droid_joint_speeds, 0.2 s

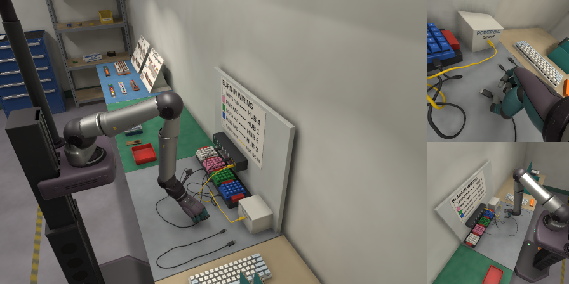R joints 23 72 3 115 21 -47 22, 448 -158 831, 21 13 -97, 50 -86 -1, 10, tips 18 29 106, 17 65 108, 7 43 74, -10 40 66, -22 39 60. Torso joints 855. Base. Camera 150 -1076 1838, 31 78 -54, 92 -38 -2

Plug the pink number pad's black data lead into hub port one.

[0.01, 0.02, 0.00, 0.00, -0.02, -0.01, 0.01, 0.89, 0.000, 0.000, 0.000, 0.000, 0.000, 0.000, 0.000, 0.000, 0.000, 0.000, 0.000, 0.000, 0.000, 0.000, 0.000, 0.000, 0.000, 0.000, 0.00]
